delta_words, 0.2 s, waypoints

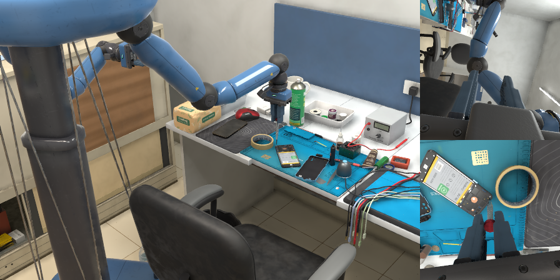R 219 892 1749, 0 100 0, -78 0 62, 16. L -272 677 1884, 86 1 -52, 0 -100 -1, 35. Base. Camera 1774, -2 49 87, 100 4 0

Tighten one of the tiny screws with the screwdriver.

R left 1 up 1 away 1 ccw 26 close 15 L right 0 B500500500
